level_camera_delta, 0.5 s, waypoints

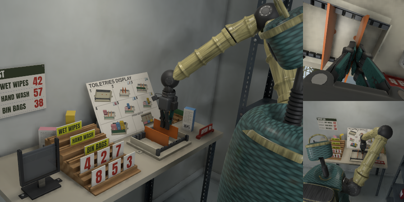R 112 572 1308, 0 100 0, 66 0 75, 3. Base. Camera 659, 2 33 94, 100 -7 0

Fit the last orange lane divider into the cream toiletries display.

R498513501500500500497 B500500500
